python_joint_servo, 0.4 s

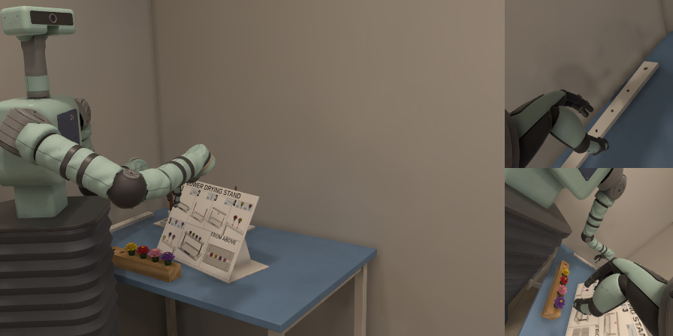R joints 58 30 -57 90 137 -86 -40, 350 26 306, -18 20 -96, -52 81 26, 15, tips 13 20 104, 13 59 105, 6 36 62. L joints -1 21 64 79 9 -106 108, 69 703 108, 0 -2 -100, 77 -64 1, 49, tips 13 -8 105, 20 -70 105, 6 -70 105. Torso joints 432. Base. Camera 551 -1570 746, 3 98 -21, 100 -3 -2
right.servo_j([1.005, 0.531, -0.996, 1.569, 2.385, -1.496, -0.694])
right.gripper.move(0.015)
right.move_thumb(0.013, 0.020, 0.104)
right.move_index(0.013, 0.059, 0.105)
right.move_middle(0.006, 0.036, 0.062)
left.servo_j([-0.022, 0.362, 1.117, 1.372, 0.153, -1.855, 1.886])
left.gripper.move(0.049)
left.move_thumb(0.013, -0.008, 0.105)
left.move_index(0.020, -0.070, 0.105)
left.move_middle(0.006, -0.070, 0.105)
torso.move(0.432)
base.move(0.000, 0.000, 0.000)

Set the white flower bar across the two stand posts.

right.servo_j([1.005, 0.531, -0.996, 1.568, 2.386, -1.497, -0.695])
right.move_thumb(0.013, 0.020, 0.105)
right.move_middle(0.006, 0.037, 0.062)
left.servo_j([-0.027, 0.389, 1.171, 1.284, 0.120, -1.829, 1.950])
